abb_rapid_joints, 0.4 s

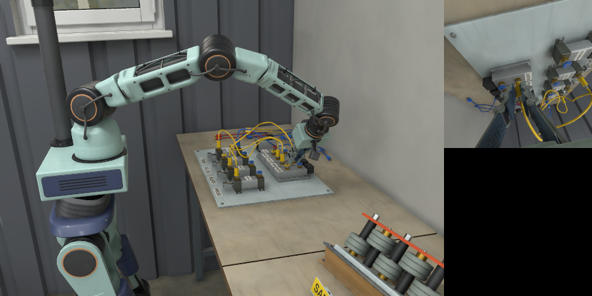R joints 21 67 23 62 22 67 66, 650 88 957, -5 68 -73, -100 -7 1, 13. Torso joints 439. Base. Camera 152 -1129 1454, 19 92 -33, 98 -21 -3
MoveAbsJ [20.8,66.5,23.5,61.5,22.2,66.5,66.3], vmax, fine, tool0;
g_MoveTo 13.3;
Set_torso [439.1];
Set_base [0.0,0.0,0.0];

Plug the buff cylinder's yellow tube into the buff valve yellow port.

MoveAbsJ [18.7,66.1,24.1,63.6,23.2,63.6,67.2], vmax, fine, tool0;
g_MoveTo 0.0;
